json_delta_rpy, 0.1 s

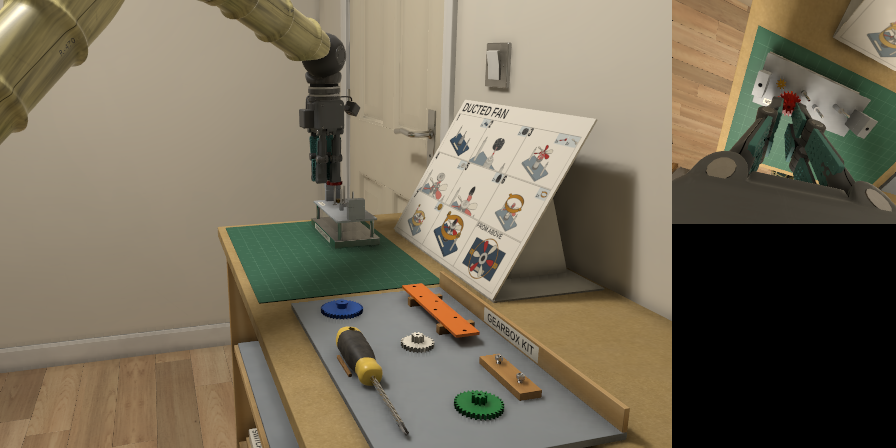R 931 -201 122, 0 -1 -100, -59 -81 0, 15. Base. Camera -169 -917 360, 82 52 -25, 53 -85 -1

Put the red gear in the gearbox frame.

{"arm": {"position": {"x": 0.2, "y": -0.1, "z": -2.0}, "grip": 0.08}}
